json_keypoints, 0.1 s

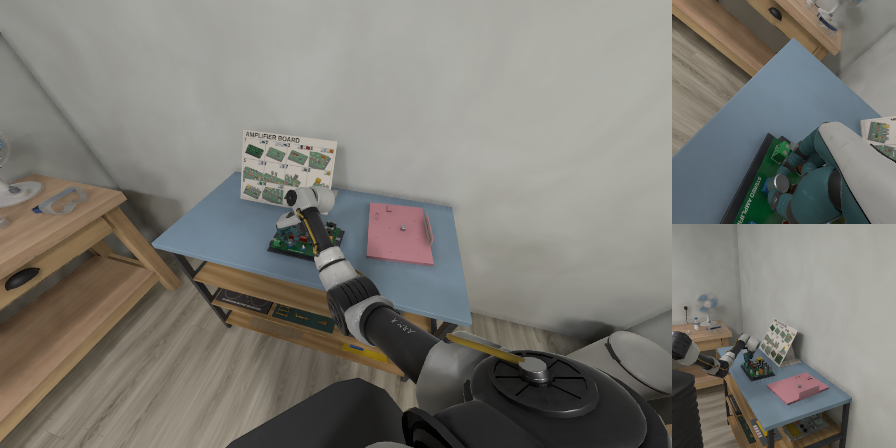R 633 -135 48, 1 2 -100, 65 76 2, 4, tips 15 34 124, 16 61 125, 7 45 64, -10 43 57, -22 41 52. Base. Head -26 41. Camera 85 -39 636, 65 -33 -68, -43 -90 1
{"arm": {"points": [631.5, -137.7, 168.3, 625.1, -144.1, 48.1, 640.4, -126.0, 48.7], "thumb": [15.2, 34.2, 123.8], "index": [15.6, 61.0, 124.9], "middle": [6.7, 44.8, 63.8], "ring": [-10.0, 42.6, 57.0], "little": [-21.5, 41.3, 51.7]}, "base": [0.0, 0.0, 0.000], "head": [-0.450, 0.720]}

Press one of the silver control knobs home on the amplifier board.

{"arm": {"points": [631.6, -137.2, 160.9, 626.4, -142.3, 40.7, 639.3, -127.0, 41.1], "thumb": [20.3, 67.9, 107.2], "index": [22.3, 27.9, 107.2], "middle": [6.7, 44.9, 62.9], "ring": [-10.0, 43.4, 55.9], "little": [-21.5, 42.2, 50.7]}, "base": [0.0, -0.1, 0.000], "head": [-0.448, 0.721]}
